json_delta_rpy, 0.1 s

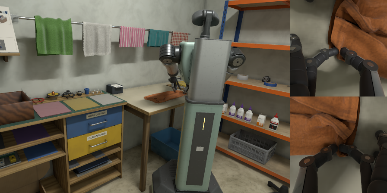R 593 -43 779, 19 30 -93, 84 -54 0, 0, tips 0 -11 143, 23 77 145, 0 7 144, -23 82 143. L 674 41 779, -16 -24 -96, -85 53 0, 1, tips 0 11 143, 23 -84 143, 0 -8 144, -23 -84 143. Base. Camera -1280 411 1286, 96 -3 -29, -1 -100 6

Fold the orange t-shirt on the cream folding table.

{"right": {"position": {"x": -0.9, "y": 1.2, "z": 5.1}, "rotation": {"roll": 0.3, "pitch": 0.1, "yaw": -0.5}}, "left": {"position": {"x": -1.1, "y": 0.6, "z": 4.0}, "rotation": {"roll": 0.5, "pitch": -0.1, "yaw": 0.0}, "grip": 0.00}}
